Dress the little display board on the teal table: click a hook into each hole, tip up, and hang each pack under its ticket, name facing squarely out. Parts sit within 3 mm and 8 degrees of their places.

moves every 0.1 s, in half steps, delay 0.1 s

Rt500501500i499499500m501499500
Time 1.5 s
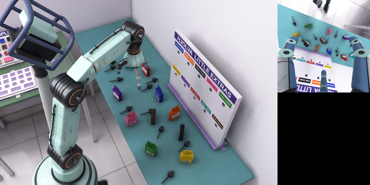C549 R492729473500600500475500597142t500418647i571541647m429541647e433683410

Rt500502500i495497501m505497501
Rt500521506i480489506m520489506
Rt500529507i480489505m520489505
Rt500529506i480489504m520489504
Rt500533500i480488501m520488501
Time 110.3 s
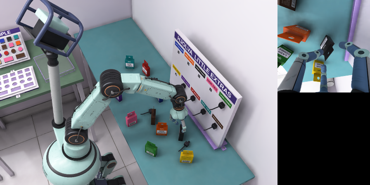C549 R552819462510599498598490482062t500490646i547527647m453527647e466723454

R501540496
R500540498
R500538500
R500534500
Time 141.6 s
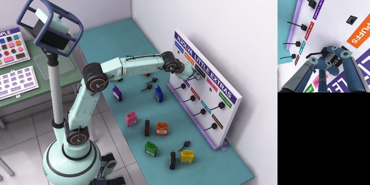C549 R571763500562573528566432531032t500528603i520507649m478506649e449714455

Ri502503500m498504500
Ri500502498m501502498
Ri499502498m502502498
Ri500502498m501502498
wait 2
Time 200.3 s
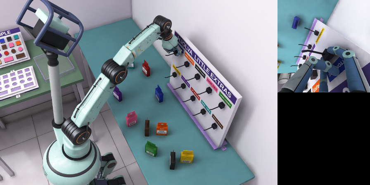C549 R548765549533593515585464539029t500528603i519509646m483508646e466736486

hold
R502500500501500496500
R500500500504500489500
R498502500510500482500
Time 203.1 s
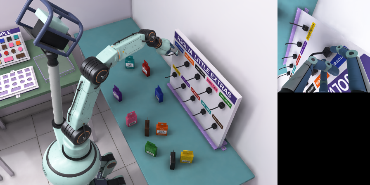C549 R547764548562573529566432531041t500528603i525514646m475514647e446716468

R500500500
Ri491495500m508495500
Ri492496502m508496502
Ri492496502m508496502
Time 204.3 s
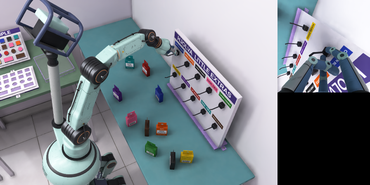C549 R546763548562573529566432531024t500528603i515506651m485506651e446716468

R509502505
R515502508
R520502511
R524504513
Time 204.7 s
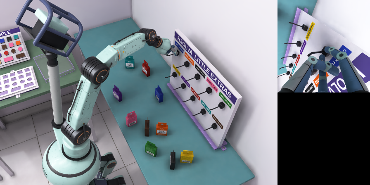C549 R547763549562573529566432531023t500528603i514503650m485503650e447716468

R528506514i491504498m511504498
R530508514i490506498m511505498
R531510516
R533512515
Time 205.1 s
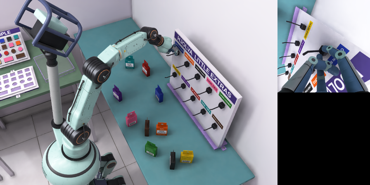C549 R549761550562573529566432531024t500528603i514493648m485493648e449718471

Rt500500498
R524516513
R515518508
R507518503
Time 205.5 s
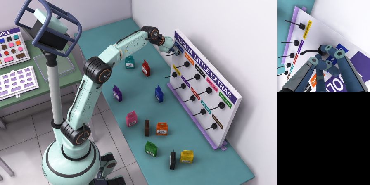C549 R550761550562573528566432531026t500528601i514491647m484491647e450719472

R500518500
R496516499
R500514500t500500501
R504510501t500500502i488503497m512502497
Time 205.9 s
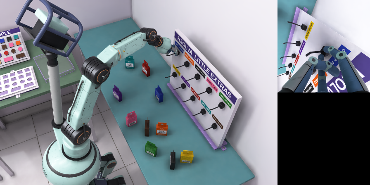C549 R548762549562573529566432531022t500528601i514501650m485500650e448717469

Ri488500496m512500496
hold
Rt500500498i509505501m491505501
Ri508505500m492505500
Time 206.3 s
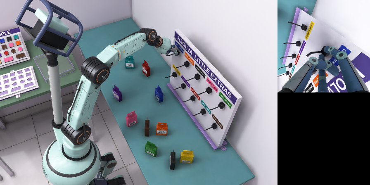C549 R548762549562573529566432531022t500528603i514501650m485501650e447716469

Ri508505499m492505499
Ri508505499m492506499
Rt500500501i508505501m491506501
Ri504506500m496506500
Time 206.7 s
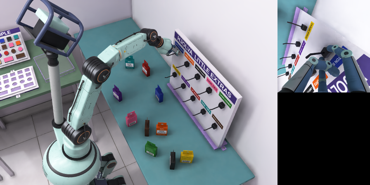C549 R548763549562573529566432531035t500528601i523506648m477506649e448717469

Rt500500502i501505499m500505499
Rt500500501i499504498m502504498
Ri499503498m501503498
hold
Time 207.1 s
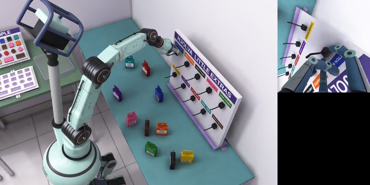C549 R548763549562573529566432531040t500529602i525512648m475512648e448717469

Rm500501499
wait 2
R496492501
R490482499
R479478505500494502500
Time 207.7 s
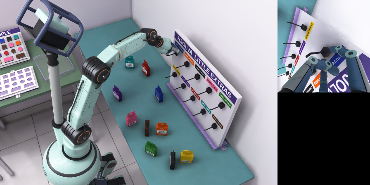C549 R548762549562573529566432531040t500528602i524514647m475514647e447717469

R464482515498488502500
R444498534497480505500
R429514551497474507500
R419530565495468509500
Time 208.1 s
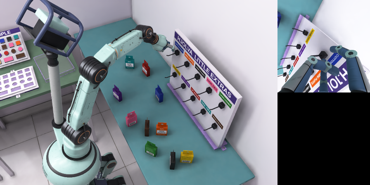C549 R538760555556575534564434539040t500529602i524514647m475514647e445715468

R413540569493466509500
R413550571493464509500
R417554571495464507500
R417562569493464507500
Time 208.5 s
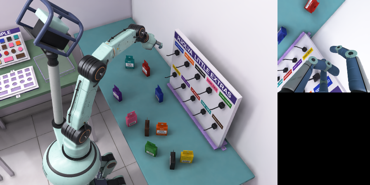C549 R522768568544579542557439555040t500529602i524514647m475514647e443715470

R421566566493466507500
R423570566493468507500
R424572564493470505500
R426576561493470505500
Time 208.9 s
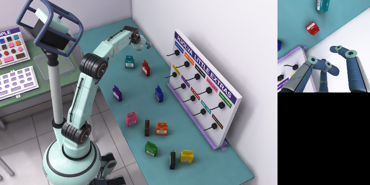C549 R504782583529584547543445571040t500529602i524514647m475514647e443718478

R428580561493468505500
R432582559492468503500
R434586556494470503500
R443584549494474503500
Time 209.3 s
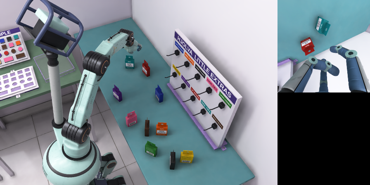C549 R486802598514587546525452584040t500529602i524514647m475514647e444725489

R457578539494478503500
R473564522496486501500
R491542507500494500500
R498520500
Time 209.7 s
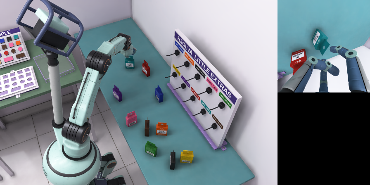C549 R477817605507589544513455588040t500528602i524514647m475514647e445732498

hold
hold
Rt500490521i513508500m487508500
Rt500482529i514509501m486509501
Rt500480528i514509501m486509501
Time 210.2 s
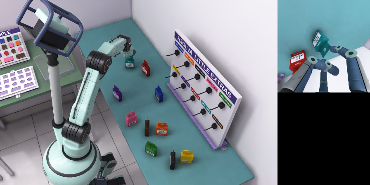C549 R477819605507589545513454588043t500527607i527515647m473515647e445733499

Rt500474523i514508499m486508499
hold
hold
Rt500495503
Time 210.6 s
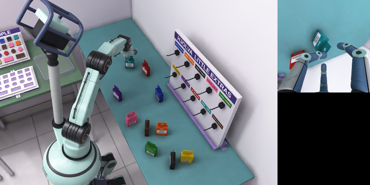C549 R477819605507589545513454588053t500498641i544526647m456526647e445733499

hold
Rt500497502
Rt500496502
Rt500497502
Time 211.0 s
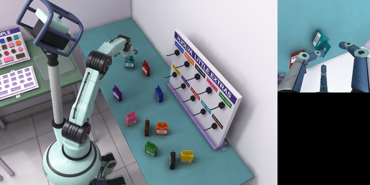C549 R477819605507589545513454588060t500494644i547527646m453527646e445733499

hold
R500502500
R500512498
R502524498
R502534498
R501540496500498500500
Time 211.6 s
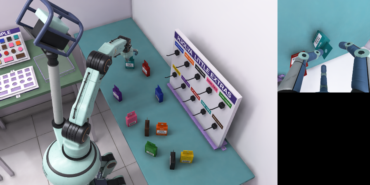C549 R477821604507589545513454588063t500490647i547527646m453527646e445733499

R500542498
R500540498
R500536500
R500534500
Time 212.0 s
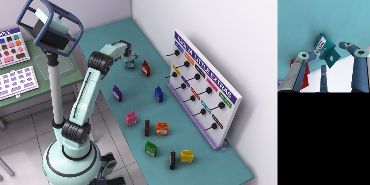C549 R478830604507589545512454588063t500490647i547527646m453527646e447736501

R500526500
R500518500
hold
hold
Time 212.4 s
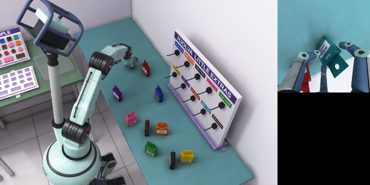C549 R477836604507589545512454588063t500490647i547527646m453527646e447738503

hold
Ri485491500m515492500
hold
Ri487492500m513492500
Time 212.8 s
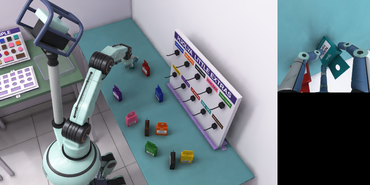C549 R477836604507589545512454588053t500490647i540523647m459523647e447738503

Ri487494499m513493499
Ri485494499m515494499
hold
Ri485496498
Rm514496498
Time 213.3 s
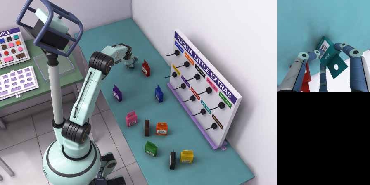C549 R478836604507589546512454588047t500490647i538519648m462519648e447738503

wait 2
R500496498
R501486494
R507478481498504500500
R517472461500508500500
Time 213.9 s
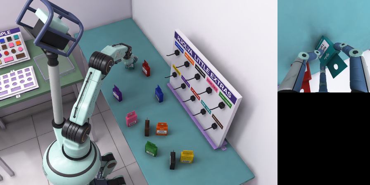C549 R478834603507589545512454588046t500490647i538518648m462518648e447737502

R526470431500514500500
R537472406500518500500
R542476389500520500500
R546478384498520500500
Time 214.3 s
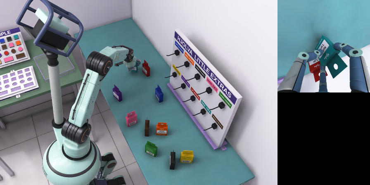C549 R484828587512589544522454586046t500490647i538518648m462518648e447728492

R546480384498522500500
R548484384498522500500
R550486384498522500500
R550486385498522500500
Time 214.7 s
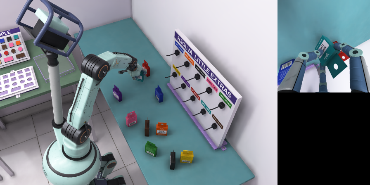C549 R494824561518589542536454581046t500490647i538518648m462518648e445718476

R552488385498522500500
R554488387498522500500
R556490389498522500500
R558492388498522500500
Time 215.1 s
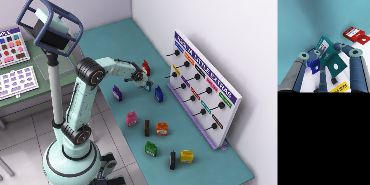C549 R506821537525589538548454575046t500490647i538518648m462518648e442713463

R562494388498522498500
R563494390498522498500
R565494389498522500500
R567496391500522500500
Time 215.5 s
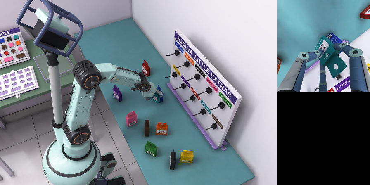C549 R517819515530589534558454567046t500490647i538518648m462518648e440711456

R571498392500522498500
R573498394498524498500
R574498398498524500500
R576500400498522500500
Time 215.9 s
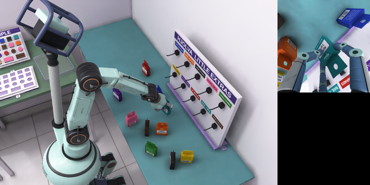C549 R534818489536589528570454555046t500490647i538518648m462518648e442711453

R579500403498522500500
R582500411498522498500
R587500433498520498500
R587500457500518498500
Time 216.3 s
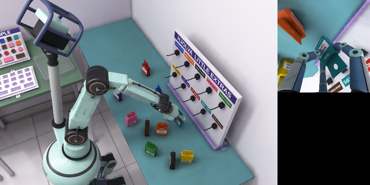C549 R551818469540589522578455544046t500490647i538518648m462518648e451714451

R569502486
R545500505500504498500
R522498509
hold
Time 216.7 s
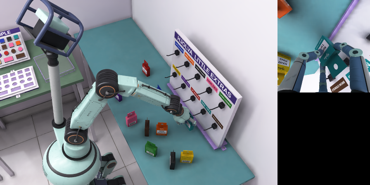C549 R563818466541589520580455538046t500490647i538518648m462518648e461719450

hold
hold
hold
R505504505
R511508508
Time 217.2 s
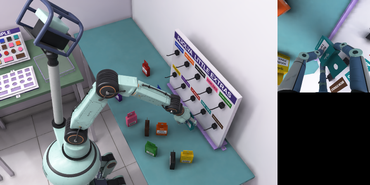C549 R564818466542589519580454538046t500490647i538518648m462518648e462720451

R518510512
R520510511
R522510511
R524508509
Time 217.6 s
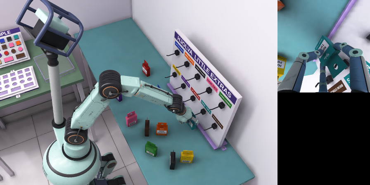C549 R567820468541589519580454539046t500490647i538518648m462518648e465722451

R522504509
R522500511
R522502511
R520502509
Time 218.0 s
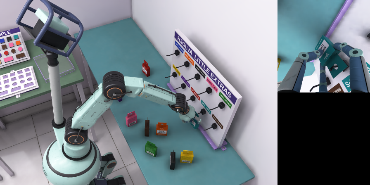C549 R572821470541589519580454538046t500490647i538518648m462518648e469725452

R511504504
R502506502
R500504500
hold
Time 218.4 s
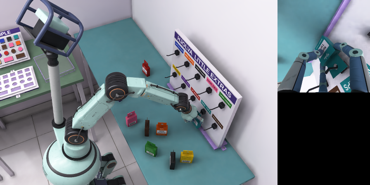C549 R575822471541589519580454538046t500490647i538518648m462518648e471727453

hold
Ri510506500m489506500
Ri517510499m482510499
Ri519511499m481511499
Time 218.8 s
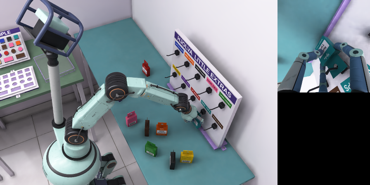C549 R575822471542589519580454538052t500490647i541520648m458520648e471727453

Ri510507499m491507499
Ri499501499m503501499
Ri494499499m507499499
Ri494499500m507498500
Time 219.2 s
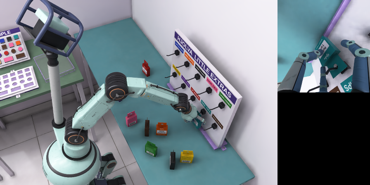C549 R575822471542589519580454538070t500490647i552528647m448528647e471727453

Rm504499500
Rm502500500
hold
Ri499500500
hold
R498500500
R493492497
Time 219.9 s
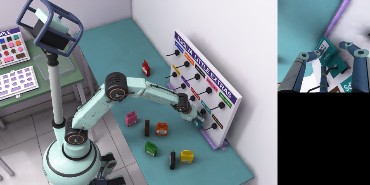C549 R575822471542589519580454538063t500490647i547528647m453527647e471727453

R485482494500498500500
R476474489500492500500
R468470487498484502500
R451466481497470505500
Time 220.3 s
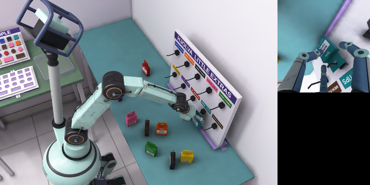C549 R571818470541589521578454542063t500490647i547528647m453527647e468724452

R430466478497456505500
R405474476497444507500
R391488474495436507500
R387504474493432507500
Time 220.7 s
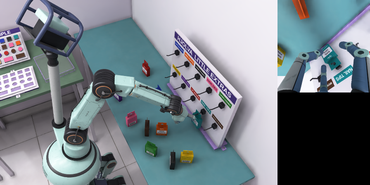C549 R557812466531591529565458563063t500490647i547528647m453527647e458718449

R393516475493434505500
R412524481493436505500
R435526485493440505500
R466524491495456505500
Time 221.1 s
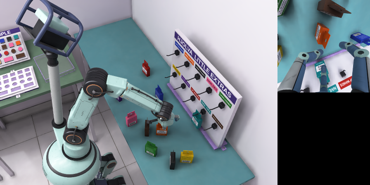C549 R532815461510593535523463590063t500490647i547528647m453527647e450714447

R487520496496474503500
R496510499498488500500
R498504500
hold
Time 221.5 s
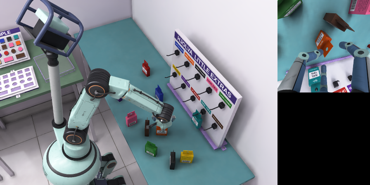C549 R529819460503594534507466594063t500490647i547528647m453527647e453714447

hold
hold
R498512498
R495524497
R495534497
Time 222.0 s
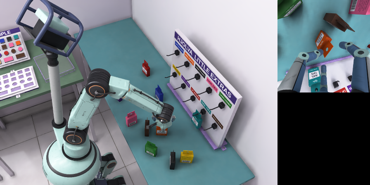C549 R529820460503594534507466594063t500490647i547528647m453527647e453715447

R495536497500498500500
R496538499
R498536498
R500536498
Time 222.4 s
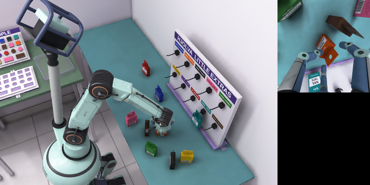C549 R528827459502594534506466594063t500490647i547528647m453527647e456716446

R500534500
R500526500
R500516500
hold
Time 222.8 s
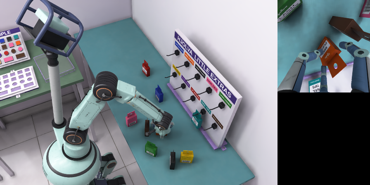C549 R528834459502594534507466594063t500490647i547528647m453527647e460719446

R500502500
hold
hold
Ri484490500m516491500
hold
